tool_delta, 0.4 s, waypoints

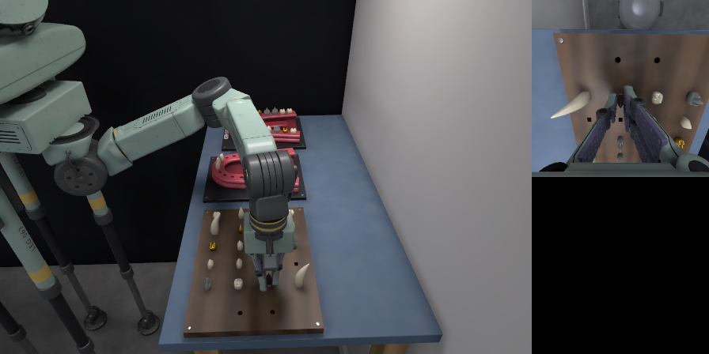R -1 556 428, 0 100 0, -100 0 -3, 10. Camera 584, -1 59 80, 100 1 0

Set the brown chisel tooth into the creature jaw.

R448518439500500490490
